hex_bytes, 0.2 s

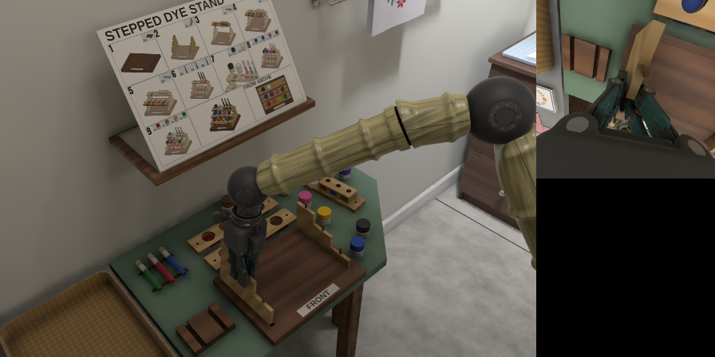R -96 875 736, -12 98 -15, 75 19 63, 9. Base. Camera 976, -3 63 77, 100 4 0

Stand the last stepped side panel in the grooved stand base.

7FF81280E800800800FFF800800800
